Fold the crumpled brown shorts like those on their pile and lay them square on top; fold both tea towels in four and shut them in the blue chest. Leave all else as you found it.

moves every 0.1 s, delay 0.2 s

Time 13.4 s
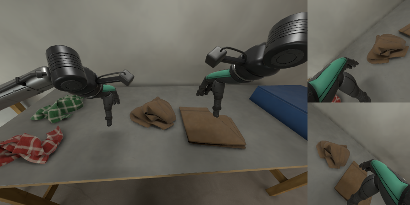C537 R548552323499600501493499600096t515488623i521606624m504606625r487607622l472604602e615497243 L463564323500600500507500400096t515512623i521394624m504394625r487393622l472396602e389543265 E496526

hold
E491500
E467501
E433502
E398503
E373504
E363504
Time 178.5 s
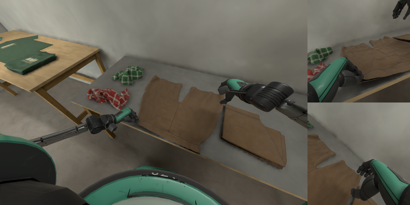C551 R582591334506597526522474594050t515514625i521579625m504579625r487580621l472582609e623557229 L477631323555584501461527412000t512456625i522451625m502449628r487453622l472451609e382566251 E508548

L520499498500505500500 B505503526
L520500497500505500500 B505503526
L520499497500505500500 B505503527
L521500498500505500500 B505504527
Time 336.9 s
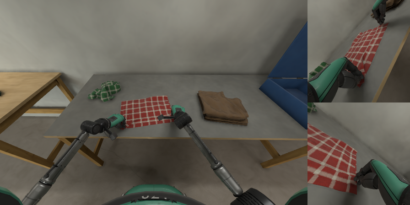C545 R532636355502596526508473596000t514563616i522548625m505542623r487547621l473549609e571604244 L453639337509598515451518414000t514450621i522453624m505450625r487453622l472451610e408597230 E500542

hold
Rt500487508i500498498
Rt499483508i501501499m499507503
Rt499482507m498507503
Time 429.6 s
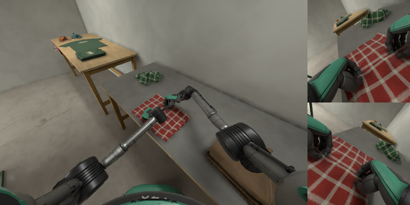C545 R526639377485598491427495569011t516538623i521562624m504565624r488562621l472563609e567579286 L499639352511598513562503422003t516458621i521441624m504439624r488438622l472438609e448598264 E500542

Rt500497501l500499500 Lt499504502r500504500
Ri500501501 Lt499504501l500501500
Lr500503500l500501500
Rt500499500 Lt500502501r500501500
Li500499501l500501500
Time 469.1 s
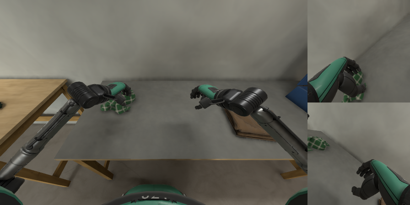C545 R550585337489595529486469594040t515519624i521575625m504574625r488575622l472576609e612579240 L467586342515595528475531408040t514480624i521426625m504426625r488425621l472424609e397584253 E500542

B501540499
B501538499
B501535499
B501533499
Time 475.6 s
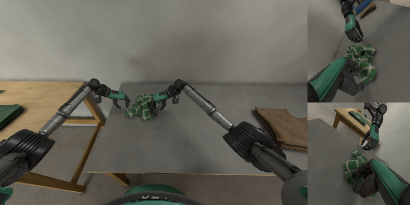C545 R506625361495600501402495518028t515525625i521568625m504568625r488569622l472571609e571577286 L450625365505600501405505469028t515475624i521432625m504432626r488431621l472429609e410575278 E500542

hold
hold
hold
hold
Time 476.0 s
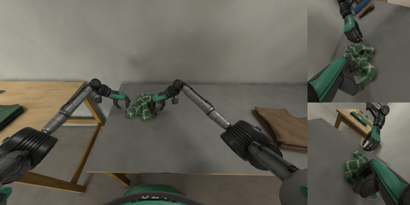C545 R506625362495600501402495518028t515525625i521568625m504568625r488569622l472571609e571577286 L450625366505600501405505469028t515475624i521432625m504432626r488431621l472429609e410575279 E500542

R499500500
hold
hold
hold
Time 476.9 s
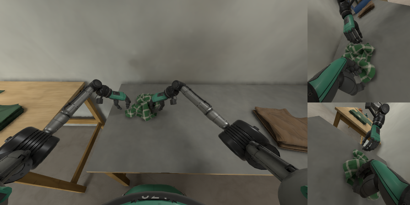C545 R504629363497600501402497522022t515530623i521567625m504567625r488566622l472568609e568578287 L451629367504600501405504469027t515474624i521433625m504433625r488432621l473430609e413576281 E500542

R499515501500502499500t500501500i500499500m500499500 L501513501
R499515499t501507498i500496499m500497499r500495500l500495500 L500513500
R499513499t499489503i500504502m500502501r499500500l501500500 L501512499
R500508500i500502501r500501500l500501500
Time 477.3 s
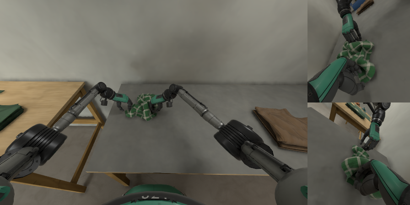C545 R503635365498600500404498526012t516537622i521563624m504564625r488566622l472568609e565578286 L452634368502600500405502469026t515474624i521433625m504433625r488432621l473430609e416576282 E500542

L500503500
hold
Rt500499500
hold
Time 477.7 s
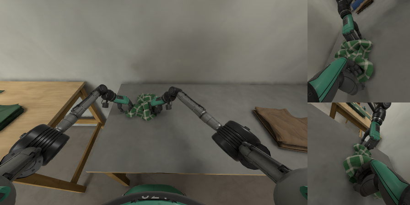C545 R503638365498600500404498526022t515529625i521565625m504565626r487566622l472568609e564579286 L452637368502600501405502469026t515474624i521433625m504433625r488432621l473430609e417576282 E500542

R501501499 L499500499
R501504499500500501500 L498503499500500499500
R501506498500500502500 L497506498500500498500
R500506499 L499506499
R500504499 L500504499
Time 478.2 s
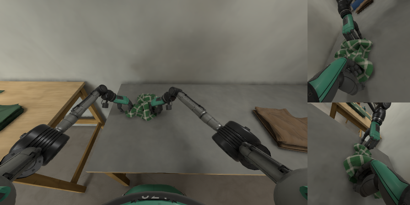C545 R503639364498600501404498526022t515528624i521565625m504565626r488566622l472568609e564579286 L452638368502600501405502469026t515474624i521433625m504433625r488432621l473430609e417577282 E500542

R500505500 L500504500
R500506500 L500505500
Lt501500500
hold
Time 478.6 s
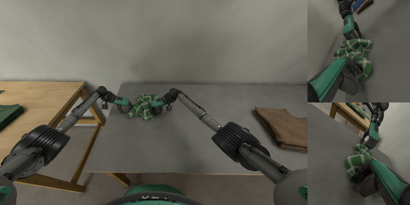C545 R503640365497600501404496526022t515528624i521565625m504565626r488566622l472568609e563579287 L451639368503600501405503469026t514474624i521433625m504433625r488432621l473430609e418577283 E500542

hold
R500505500t501501500 L500504500
R500504500t500501500m500499500r500498500l500498500 Lt501498500i500502500m500501500r500502500l500501500
Rt501505499i500497499m500498499r500494500l500494500 Lt501495499i500503499r500506500l500506500
Rt501510498i500495499m500497499r500494500 Lt501487497i500507498m500504499
Rt501515496i500493498m500496499 Lt502479494i500510497m500506498r500504500
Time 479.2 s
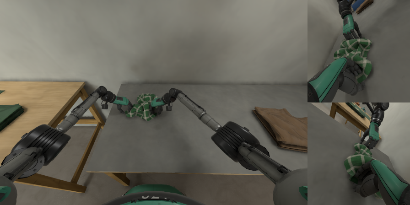C545 R503640365497600501404497526022t515528624i521564625m504565625r488564622l472565610e563579286 L451639368503600501405503469025t515474624i521434625m504433625r488434621l473432609e417577282 E500542

Rm500497499r500498500l501498500 L500503500r500502500
Rt499494502i500504501m500502501r500505500l501504500 Lt499510503i500495502m500497502r500496500l500496500
R501502499t499489503i500506502 Lt498518505i500491503
Rt499491503r500502500l500502500 Lt499515504i500492502m500496502r500499500l500499500
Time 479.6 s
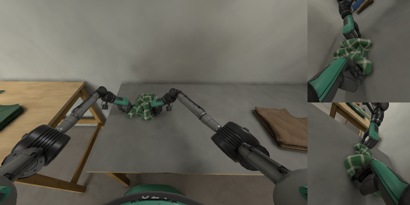C545 R503640364497600501404496526007t516538622i521559624m504561624r488560622l473562610e564579286 L452640368504600501405504469002t516458620i521442623m504439623r488438621l473436609e418577282 E500542

Rt500495502i500501501m500500501r500499500l500501500 Lt500509502i500496501m500498501r499500500l499500500
Rt500498501i500498500m500498500r500498500l500498500 Lt500504502i500501501m500501501r500502500l500502500
Rt500502499r500495500l500495500 Lt501496500i500503500m500501500r500505500l500505500
Rt500498501m500498500r500499500l500499500 Lt502485496i500509498m500504499
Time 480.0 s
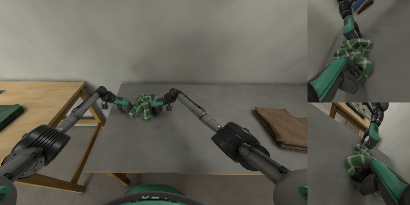C545 R503640364496600501404496526014t515534624i521563626m504563625r488562622l473565610e564579286 L452639368504600501405504469016t515467623i521436625m504437625r487436621l472434609e417577282 E500542

Lt502478492i500512496m500506498r500505500l500505500
Rt500499501i500498500m500498500r500501500l500501500 Lt502484494r500503500
Rt500503499i500497499r500495500l500495500 Lt501493497i500505498m500503499r500503500l500503500
Rt501509497i500494498m500497499r500494500l500494500 Lt501494498i499505498m500502500
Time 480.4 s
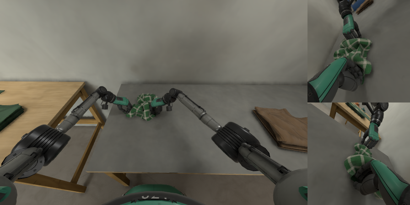C545 R503640364496600501404496526012t515534624i521561625m504561625r488561622l473563610e564579286 L452640368504600501405504469000t516452619i521444623m504442623r488441622l472440609e418577282 E500542

Rt502517494i500491497m500495498 Lm500502500r500502500
Rt503523490i499488496m500493497 Lt502490496i499508498m500503500l500501500
Rt503529485i499486494m500491496 Lt503486493i500511496m500505498r500502500l500502500
Rt503523487r500499500l500499500 Lt503487494m500504499
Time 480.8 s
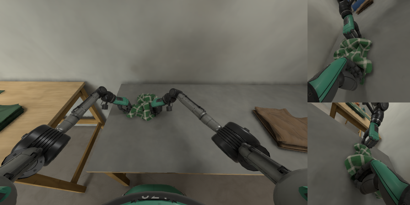C545 R503640364497600501404496526000t516545621i521554623m504557624r488555622l473558610e564580286 L452640368504600501405504469000t515452619i521444623m504444623r488444622l472442609e418577282 E500542

Rt504523487i500485493m501496498l500498500 Lt503483491i499514495m500505498r500502500l500502500
Rt500489505i501503502m500504503r500501500l500501500 Lt500512505i499498501m500498502r500499500l500498500
Rt501494503i499502501r500499500l500499500 Lt500509504m500497502r500501500l501500500
Rt502507498i497495499m500499501l500499500 Lt502497499i500504498m500501500r500501500l500502500
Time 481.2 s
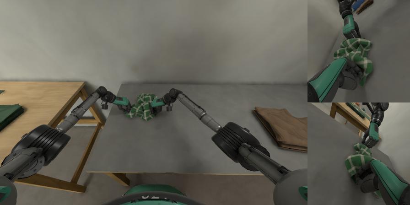C545 R503640364496600501404496526000t515548620i523554624m504554623r488555622l472556610e564580286 L452639368504600501405504469000t515451620i521444624m504446623r488445622l472443609e417577282 E500542

Rt500499502i499499501m500498501r500495500l500494500 Lt500501502i500501501m500502501r500505500l500506500
Rm500497501r500495500l500494500 Lr500505500
Rt500498502i500498501m500497501r500495500l500494499 Lm500502501r500505500l500506500
Rt501501501i500497500m500495500r500496500 Lt500499502i500503501m500504501r500504500
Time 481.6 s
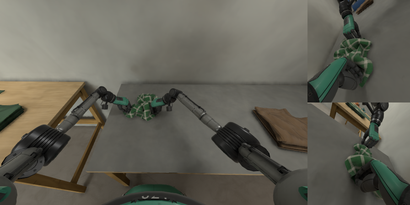C545 R503640364496600501404496526000t514544623i521554625m504554625r487551622l472552610e564580286 L452639368504600501405504469000t515456623i521445625m504447624r488449622l472447610e418577282 E500542

Rt501502501i500496500m500495500 Lt500498501i500504501
Rt501503501i500495500m500494500 Lt500497500i500505500m500505500
Rt501503500i500494499 Li500508498
Rt501508497i499493497m500496498 Lt501485494i499511496m501504498
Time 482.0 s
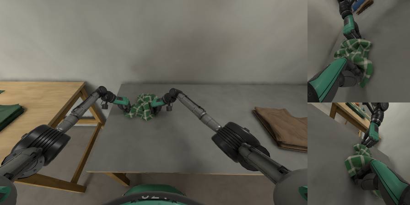C545 R503639365496600501404496526000t515544625i521554626m504550626r487547622l472549609e564579286 L452639368504600501405504469000t515456625i521446627m504450626r488453622l472451610e417577282 E500542

Rt503525489i498483493m501491495 Lt503471486i498518492m501508496
Rt505539480i497477489m501488493 Lt505461478i497524488m501510494
Rt506540478i498475488m502488494
Li495521489
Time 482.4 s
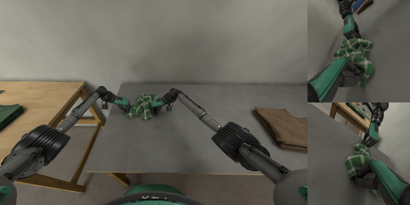C545 R503640364496600501404496526000t514547624i520553626m505547625r487547622l472549609e564579286 L452639368504600501405504469000t515452623i523449626m504453625r488453622l472451610e417577282 E500542

Rm500489493 Li496522489
Rm502490494
hold
hold
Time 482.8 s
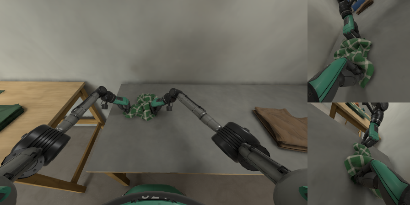C545 R503640365496600501404496526000t514551623i522552626m504546625r487547622l472549609e564579286 L452639368504600501405504469000t515451623i522448626m506452625r488453622l472451610e417577282 E500542

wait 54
R500504499502501499500 L500504500502500501500
R501504498504502499500 L500504499504499501500
R503504497506503499500 L500504497507497502500
R504503496507504498500 L499504495508496502500
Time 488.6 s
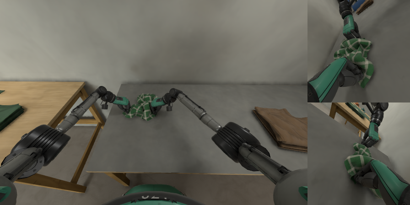C545 R503640365496600503404496527000t515550623i523552626m505546625r487547622l472549609e565581285 L452639368503600502405504469000t515451623i522448626m506452625r488453622l472451610e416578281 E500542

R506503495506507498500 L499504494506495502500
R507503495503509499500 L500504493503494501500
R510504495501510500500 L500504492501493500500
R512503495500511499500 L499504490500492500500
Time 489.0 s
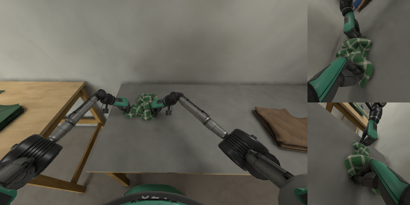C545 R505639363498599512406494534000t515551623i523553626m505546625r487547622l472549609e572584280 L452639367501599512407505464000t515451623i522447626m506452625r488453622l472451610e411581274 E500542

R514503493499511499500 L498504489499492501500
R515503493499511499500 L499504489499492501500
R516503493500510500500 L499504489499492500500
R516503492500510500500 L499504488500493500500e488501486
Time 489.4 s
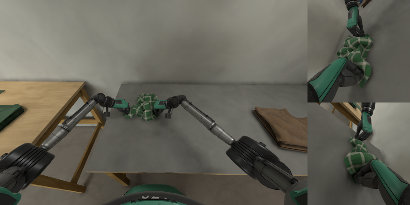C545 R509640361500599512412494547000t515551623i523553626m505546625r487547622l472549609e577587275 L451639363500599512411505454000t515451623i522447626m506452625r488453622l472451610e407583268 E500542

R516503492499510499500 L499504487500493501500
R515503491499511499500 L500504487499493501500
R515503491500511499500 L500504486499492500500
R514503490500511499500 L499504486499492500500
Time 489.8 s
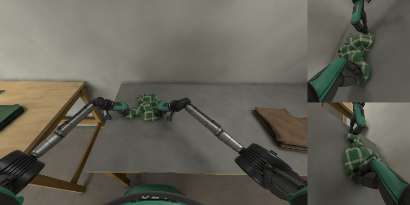C545 R515640358501599512420494559000t515551623i523553626m505546625r487547622l472549609e582589269 L451639359499599512417506445000t515451623i522447626m506452625r488453622l472451610e402583263 E500542

R513503490499511499500 L499504486499492501500
R512503489499511499500 L500504486500492501500
R512503488500510499500 L500504485500492500500
R511503486500510500500 L501504484499492500500
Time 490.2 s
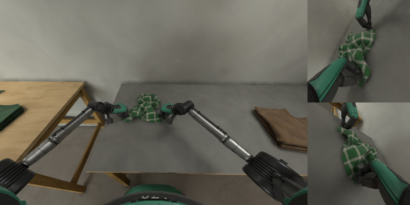C545 R520640354503599511430494571000t515551623i523553626m505546625r487547622l472549609e586591264 L451639354497599512423505436000t515451623i522447626m506452625r488453622l472451610e399584257 E500542

R511503486499510500500 L501504485499492501500
R510502486499509499500 L502504485499493501500
R510502486499509499500 L502504485499493500500
R509502485500509499500 L502504485499493500500
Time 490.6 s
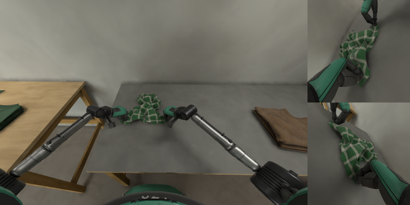C545 R524640349504599511440494580000t515551623i523553626m505546625r487547622l472549609e589593257 L451639348496599512431506428000t515451623i522447626m506452625r488453622l472451610e397585251 E500542

R508502484500509499500 L502504484499493501500
R507502484499508499500 L502504484499493501500
R507502484499508500500 L502504485500493500500
R507502484499508500500 L502504486500494500500
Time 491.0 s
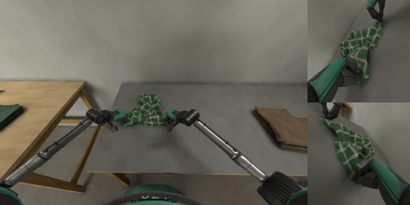C545 R528640343506599510450494586000t515551623i523553626m505546625r487547622l472549609e591594250 L452639342495599511438506421000t515451623i522447626m506452625r488453622l472451610e396585246 E500542

R506502484500508499500e505501486 L502503485499494501500
R505502484500508499500 L502503485499494501500
R505502484499508499500 L503503485499494500500
R505502484499507500500 L503503486499494500500
